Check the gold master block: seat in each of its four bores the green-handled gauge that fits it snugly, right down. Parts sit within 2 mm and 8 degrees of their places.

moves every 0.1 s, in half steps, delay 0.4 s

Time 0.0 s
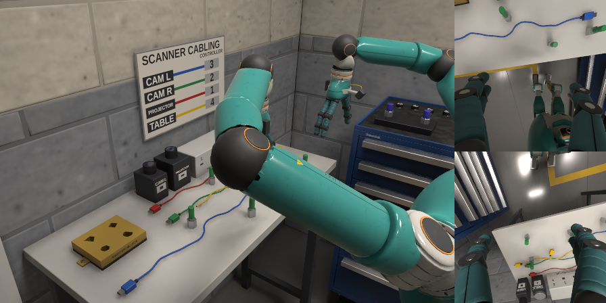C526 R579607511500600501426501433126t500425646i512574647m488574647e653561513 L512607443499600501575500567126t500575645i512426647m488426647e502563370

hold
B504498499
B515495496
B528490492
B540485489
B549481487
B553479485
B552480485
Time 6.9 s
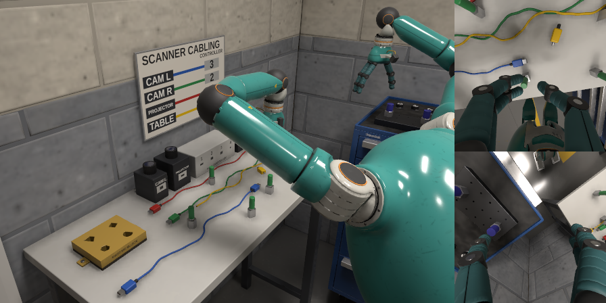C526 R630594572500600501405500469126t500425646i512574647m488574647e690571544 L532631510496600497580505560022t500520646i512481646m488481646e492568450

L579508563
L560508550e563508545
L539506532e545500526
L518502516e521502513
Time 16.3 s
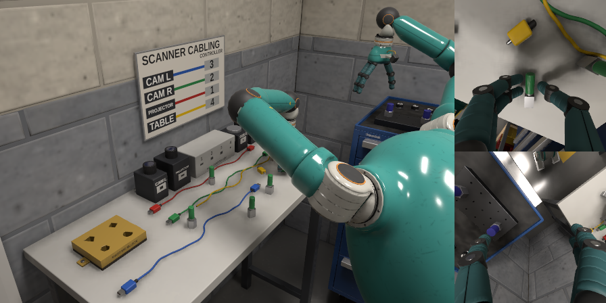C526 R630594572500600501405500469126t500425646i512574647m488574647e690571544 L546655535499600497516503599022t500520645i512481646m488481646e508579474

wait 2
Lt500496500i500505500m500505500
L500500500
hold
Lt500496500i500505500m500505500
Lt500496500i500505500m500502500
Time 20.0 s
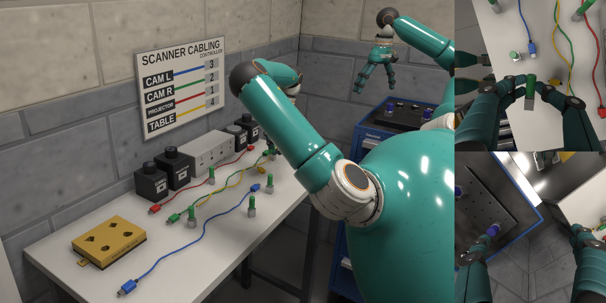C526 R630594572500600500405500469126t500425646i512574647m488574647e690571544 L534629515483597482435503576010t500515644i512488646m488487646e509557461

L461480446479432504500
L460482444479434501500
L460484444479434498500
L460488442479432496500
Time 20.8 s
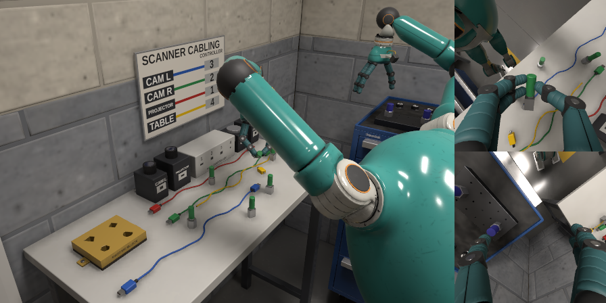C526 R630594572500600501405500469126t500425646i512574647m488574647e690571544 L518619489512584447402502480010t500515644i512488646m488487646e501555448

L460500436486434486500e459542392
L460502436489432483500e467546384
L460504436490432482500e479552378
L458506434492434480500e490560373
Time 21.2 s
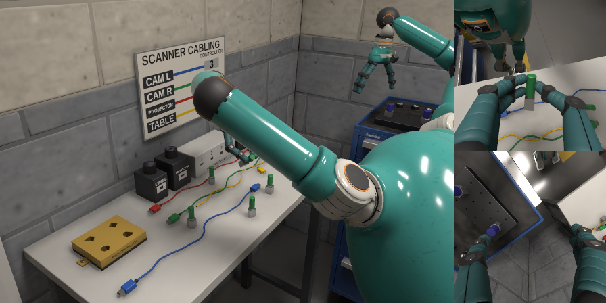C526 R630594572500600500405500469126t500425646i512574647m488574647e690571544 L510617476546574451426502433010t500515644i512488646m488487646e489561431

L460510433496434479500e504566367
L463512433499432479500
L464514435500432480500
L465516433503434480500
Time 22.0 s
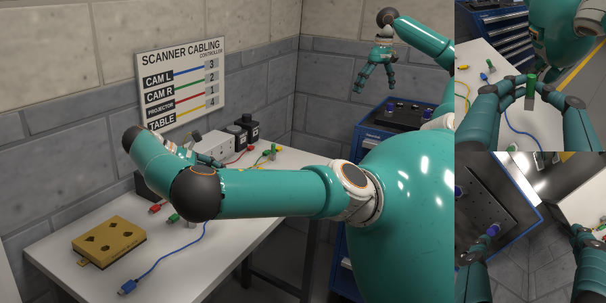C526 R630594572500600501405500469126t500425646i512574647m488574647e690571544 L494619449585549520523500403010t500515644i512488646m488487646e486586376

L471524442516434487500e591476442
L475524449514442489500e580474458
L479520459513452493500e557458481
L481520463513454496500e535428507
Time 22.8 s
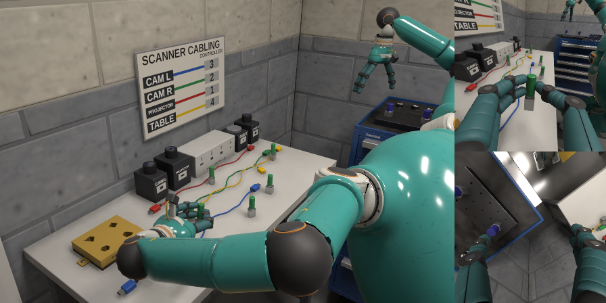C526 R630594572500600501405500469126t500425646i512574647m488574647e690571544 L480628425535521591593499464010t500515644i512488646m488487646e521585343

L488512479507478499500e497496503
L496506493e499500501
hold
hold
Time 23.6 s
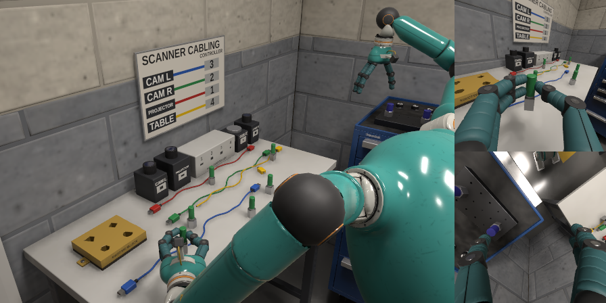C526 R630594572500600501405500469126t500425646i512574647m488574647e690571544 L472635413488507599599498512010t500515644i512488646m488487646e523570348

L499542501e455510519
L499550501e440514528
L500542500e450512526
L500526500e467510518
L500516500t500487495i500511495e479506512
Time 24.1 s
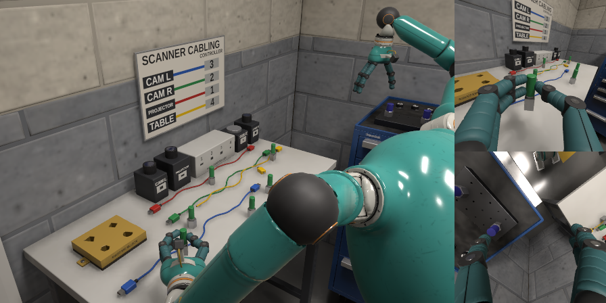C526 R630594572500600501405500469126t500425646i512574647m488574647e690571544 L472637413489507599599498512010t500515644i512488646m488487646e520571349

L500512500e483504511
hold
hold
hold
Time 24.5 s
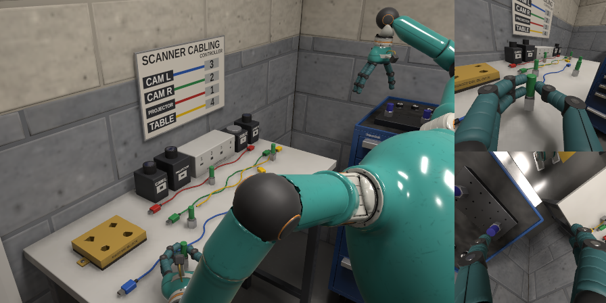C526 R630594572500600500405500469126t500425646i512574647m488574647e690571544 L472646413489507599599498511010t500515644i512488646m488487646e510574355

hold
L500504500
L500506500e489502508
Le489500508
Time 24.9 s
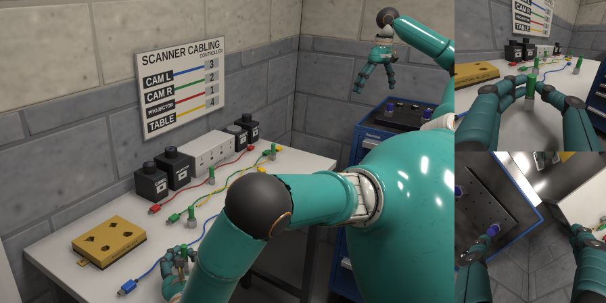C526 R630594572500600501405500469126t500425646i512574647m488574647e690571544 L472648413489508599599498512010t500515645i512488646m488487646e507574356

hold
hold
hold
hold
L499502501
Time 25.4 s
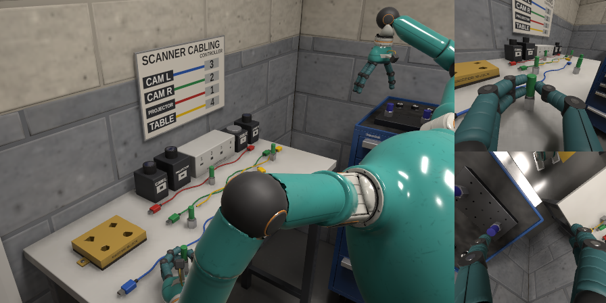C526 R630594572500600501405500469126t500425646i512574647m488574647e690570544 L472649413489508599599498512010t500515645i512488646m488487646e506574357

L499506501e491502508
Le491502508
L500504500500498500500
hold
hold
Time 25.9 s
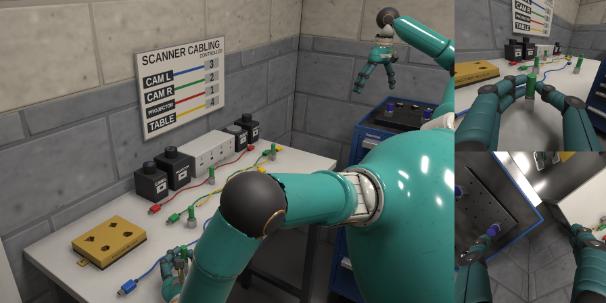C526 R630594572500600501405500469126t500425646i512574647m488574647e690570544 L472649413489507599599498511010t500515645i512488646m488487646e506575357

L500502500t500490496i500508497m500507498
L500498500t500497499i500503499m500502499e497494506
Lt500501500i500499500m500499500
Lt500502500i500498500m500498500
Lt500503500i500497500m500497500
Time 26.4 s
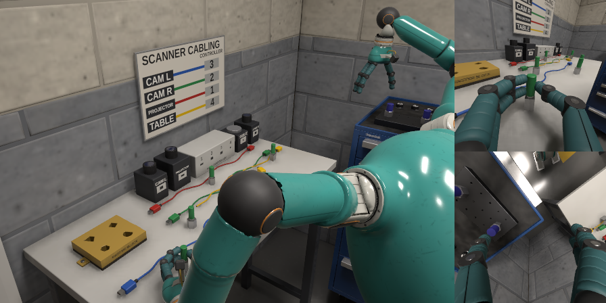C526 R630594572500600501405500469126t500425646i512574647m488574647e690571544 L472649413488507599599498512010t500515645i512488646m488487646e505575358

Lt500504500i500496500m500496500
Lt500507500i500492500m500493500
L501498499t500505500
L502484490m500495500e507488501
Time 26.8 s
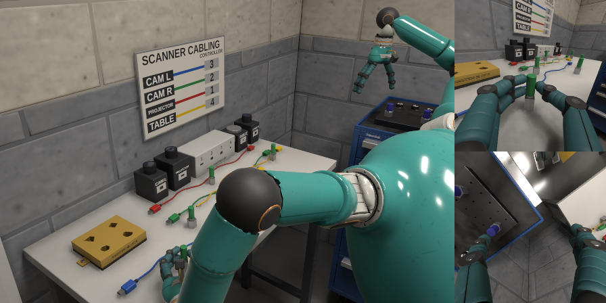C526 R630594572500600501405500469126t500425646i512574647m488574647e690571544 L472649413488507599599498512014t500517645i512486646m488486646e504574359

L503468483497504500500e518474502
L502458479487518501500
L502456479473532501500
L500462483463542502500
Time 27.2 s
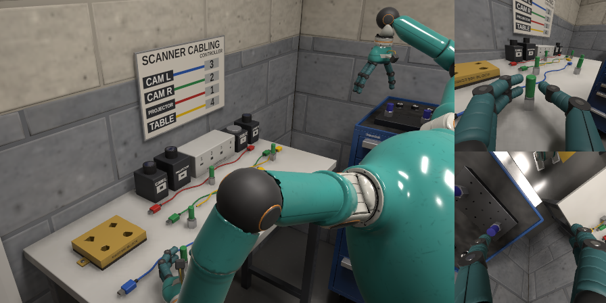C526 R630594572500600501405500469126t500425646i512574647m488574647e690571544 L472648413488507599599498512026t500523645i512480646m488480646e504574359

L500470489459548507500
L500474492460550511500
L501474493460550514500
L503474494462550518500
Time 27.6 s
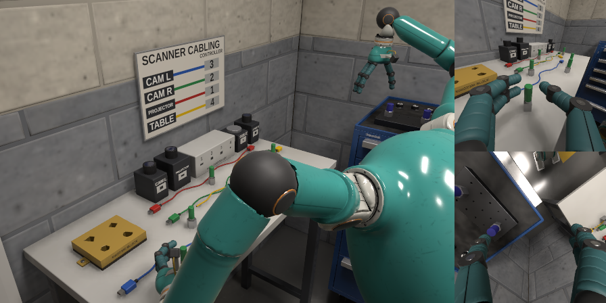C526 R630594572500600501405500469126t500425646i512574647m488574647e690571544 L473640408501517598600499499029t500523645i512478646m488477646e510566360

L506474497464550524500e511480514
L509474497467550527500e518478510
L509476497470550529500e518474516
L513480502473548529500e524482499
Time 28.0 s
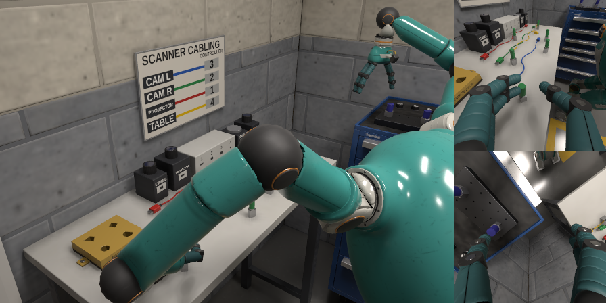C526 R630594572500600501405500469126t500425646i512574647m488574647e690571544 L474635405533548582593501463029t500523645i512478646m488477646e512559365

L516484504476546529500e532510461
L514492509480546534500e526528447
L510502516484548538500e517526458
L507508521485550539500e512522469
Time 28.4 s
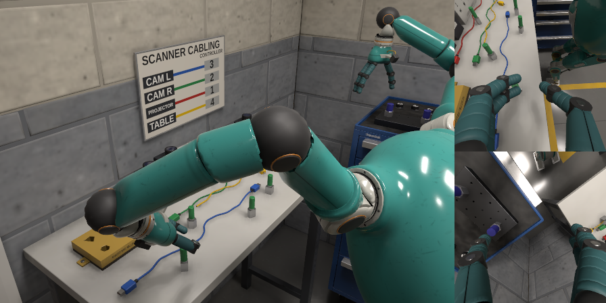C526 R630594572500600501405500469126t500425646i512574647m488574647e690571544 L475630404546573550571503430029t500523645i512478646m488477646e515553369

L504512521490550541500e510524470
L503516520494550542500e510534465
L503516517498548541500e509546458
L503514514500538534500e505546462
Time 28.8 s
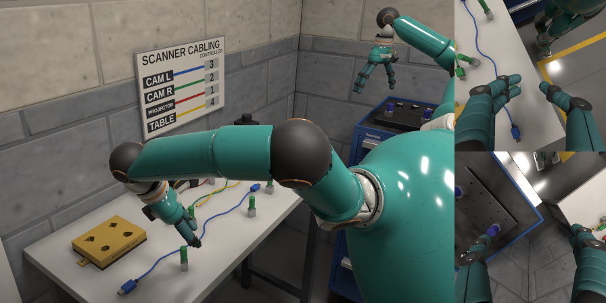C526 R630594572500600501405500469126t500425646i512574647m488574647e690571544 L478628406537590521540505408029t500523645i512478646m488477646e520557360

L501510510501526524500e503538472
L500508506501516513500e502524484
L499504501501506504500
L500500500
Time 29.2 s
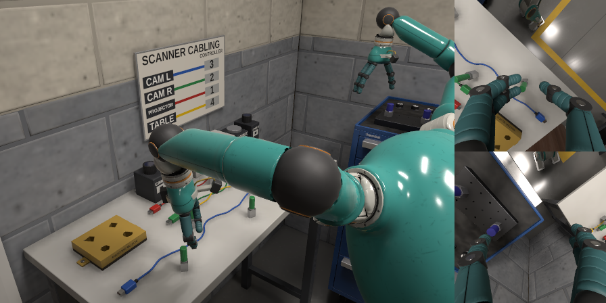C526 R630594572500600500405500469126t500425646i512574647m488574647e690571544 L478631410512599507500507400029t500523645i512478646m488477646e522565352

hold
L500500500
hold
hold
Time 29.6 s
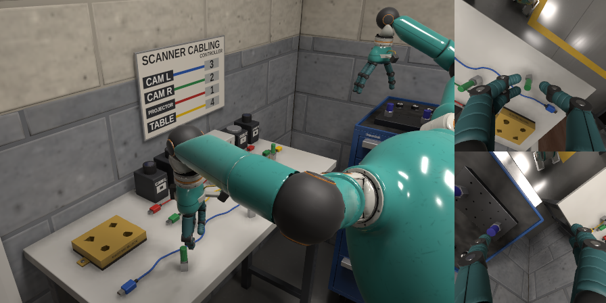C526 R630594572500600500405500469126t500425646i512574647m488574647e690571544 L478633412501600507486507401029t500523645i512478646m488477646e523570348

L490512504
L477526508t500497499i500503499m500503499
L472540511t500498500i500503500m500503500
L472550511t500497499m500503499
L482544507t500492498i500506499m500506499
L494530503t500499500i500501500m500501500
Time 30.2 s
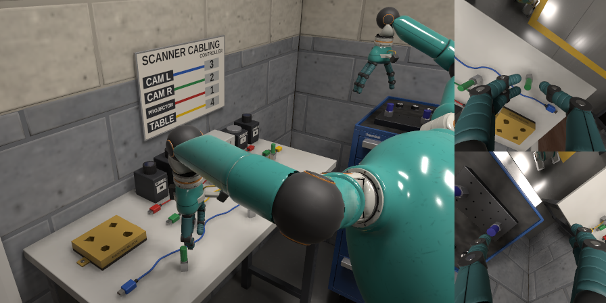C526 R630594572500600501405500469126t500425646i512574647m488574647e690571544 L477634412501600507486507401029t500523645i512478646m488477646e522570349

L500516500t500495499i500504499m500504499
Lt500503502i500498501m500498501
hold
hold
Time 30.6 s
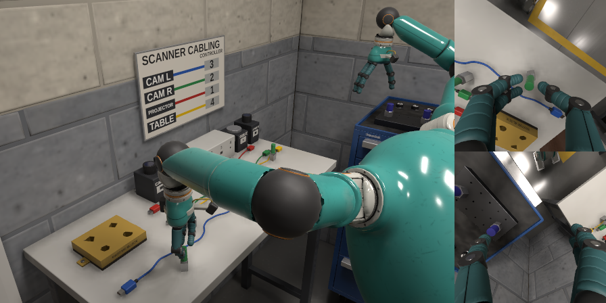C526 R630594572500600501405500469126t500425646i512574647m488574647e690571544 L471643414501600507486507401022t500520644i512481646m488481646e516571352

hold
Lt500495500i500505500m500504500
L499500499t500495500i500505500
Lt500495500i500505500m500505500
Lt500495500i500505500m500504500
Lt500495500i500505500m500504500
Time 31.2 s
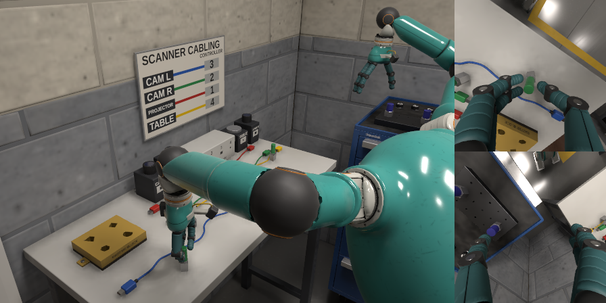C526 R630594572500600501405500469126t500425646i512574647m488574647e690571544 L471645414501600507486507401022t500520645i512481646m488481646e516570352

Lt500495500i500505500m500505500
Lt500501500i500501500m500505500
Lt500497499i500502499m500501500
Lt500493497i500505498m500503498
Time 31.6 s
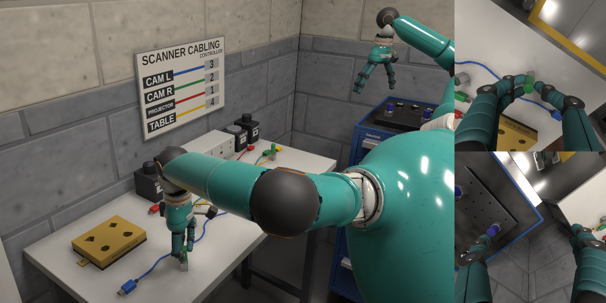C526 R630594572500600501405500469126t500425646i512574647m488574647e690571544 L471645414501600507486507401011t500514645i512486647m488485646e516570352

Lt500489495i500507497m500505497
L499498501t500492497i500506498m500504498
L500490500t500492497m500506498e499506496
L500480500
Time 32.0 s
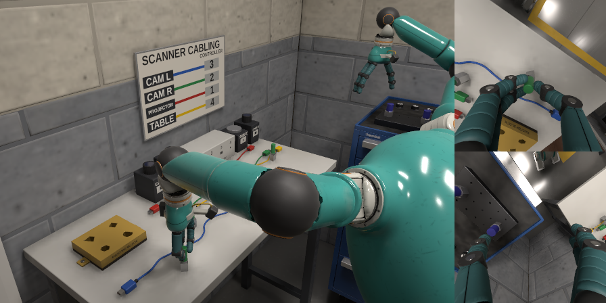C526 R630594572500600501405500469126t500425646i512574647m488574647e690571544 L471645414501600507486507401008t500513646i512488647m488488647e516570352

L500464500
L500452500i500506498
L501456499t500492496i500507497m500507497
L501472499t500491496m500508497
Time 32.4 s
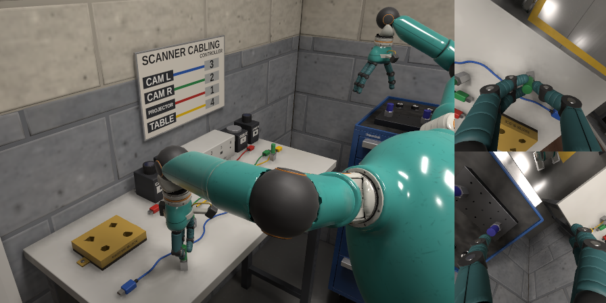C526 R630594572500600501405500469126t500425646i512574647m488574647e690571544 L471644414501600507486507401005t500511645i512489646m488488646e516571352

L500486500t500490496i500508497m500509497
hold
hold
hold
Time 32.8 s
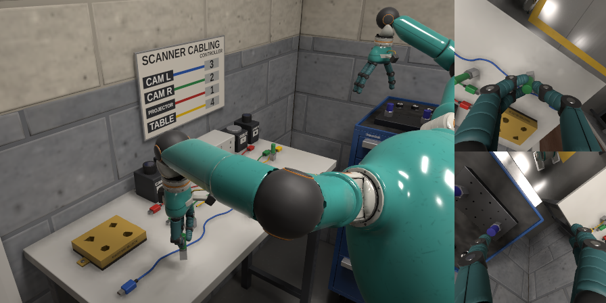C526 R630594572500600501405500469126t500425646i512574647m488574647e690570544 L471636414501600507486507401005t500511645i512490647m488488646e517570351

L490494507500502500500
L476486515500504500500e473510512
L453484529500506500500e450516526
L432486545500508500500e432520542
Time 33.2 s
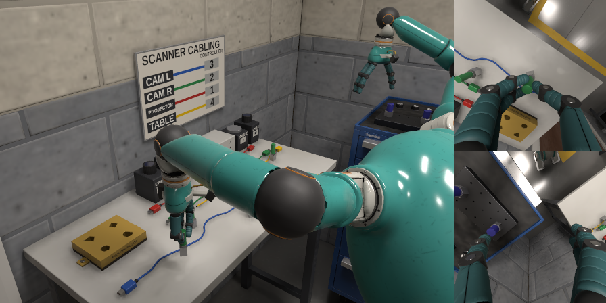C526 R630594572500600501405500469126t500425646i512574647m488574647e690570544 L471634414501600507486507401004t500511645i512490646m488488647e517570351

L420490550501510501500e424524552
L417492553501510501500
L417494553501510501500
L417496553501510501500
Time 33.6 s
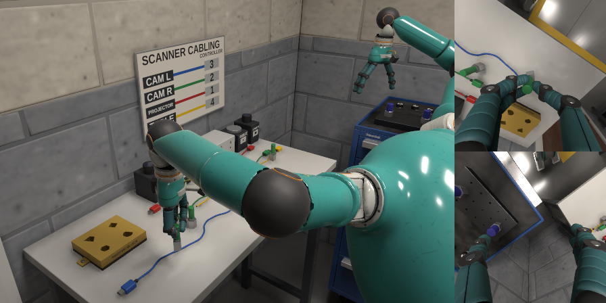C526 R630594572500600501405500469126t500425646i512574647m488574647e690571544 L465632417501600507483507402004t500511645i512490646m488488647e511572355

L415496553501510501500
L416498551500510503500
L419500551500510503500
L426502547501510501500
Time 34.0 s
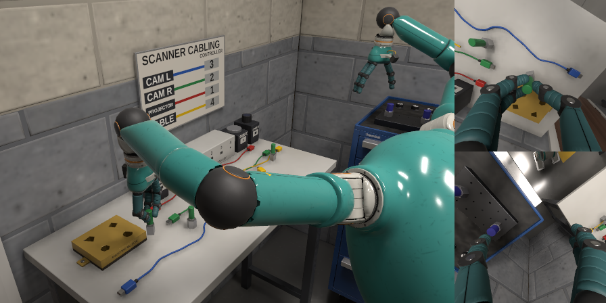C526 R630594572500600501405500469126t500425646i512574647m488574647e690571544 L447630429502600508476508403004t500511645i512490646m488488647e494578367

L447506535501508501500e477516568
L470508521e488504539
L486504508
L496502501500500503500
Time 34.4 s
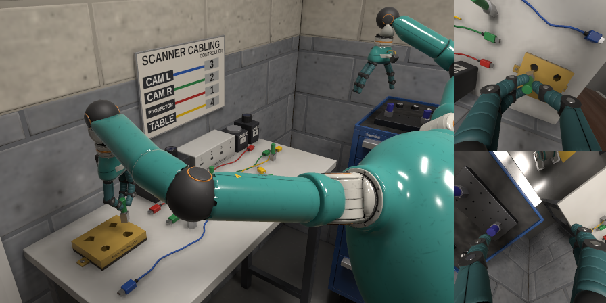C526 R630594572500600501405500469126t500425646i512574647m488574647e690571544 L429629440502600508468508406004t500511645i512490646m488488647e481589386

hold
hold
hold
L499510501
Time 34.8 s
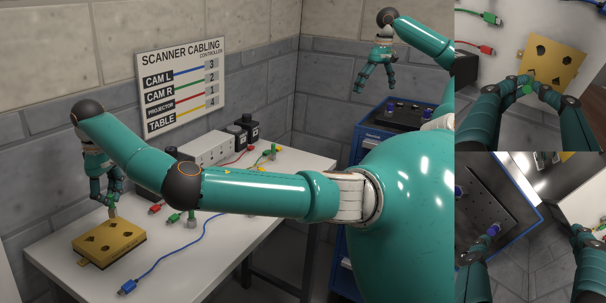C526 R630594572500600501405500469126t500425646i512574647m488574647e690571544 L421631446502600508465509407004t500511645i512490646m488488647e477591397

L497522500499500501500
L496528501
L497524503
L497518503
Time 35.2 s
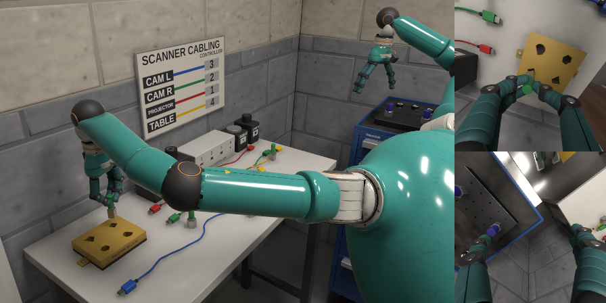C526 R630594572500600501405500469126t500425646i512574647m488574647e690571544 L420631446501600508465508407004t500511645i512490646m488488647e477591397

L497512503
L497508503
L497508500
L497506500
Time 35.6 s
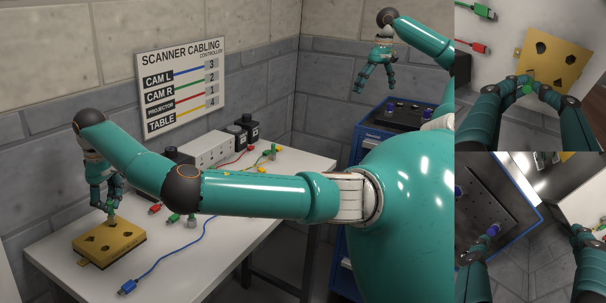C526 R630594572500600501405500469126t500425646i512574647m488574647e690571544 L420637446501600508465507407004t500511645i512490646m488488647e477593396

L500506500i500506498m500509496
L500504500
hold
hold
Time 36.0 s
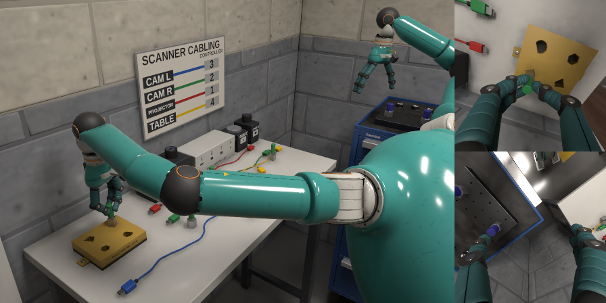C526 R630594572500600501405500469126t500425646i512574647m488574647e690571544 L419639447501600508465507407004t500511645i512490646m488488647e476594396

hold
L500506500
L500514500499500501500
L500518500
